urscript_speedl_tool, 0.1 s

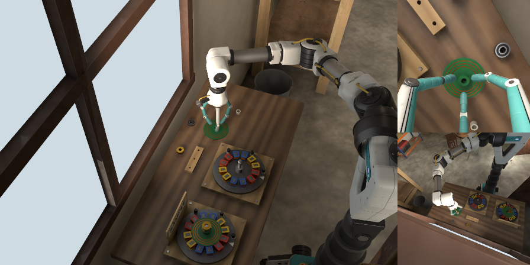R 66 1353 1159, 0 100 0, -4 0 100, 37, tips 0 -25 199, 22 12 199, -22 13 199. Base. Camera 1386, 0 77 64, 100 0 0

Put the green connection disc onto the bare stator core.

speedl(in_tool([0.000, 0.000, 0.030, 0.00, 0.00, 0.00]), a=5)
rq_move(201)
set_thumb([0.000, 0.000, 0.000])
set_index([0.000, 0.000, 0.000])
set_middle([0.000, 0.000, 0.000])
set_base([0.000, 0.000, 0.00])
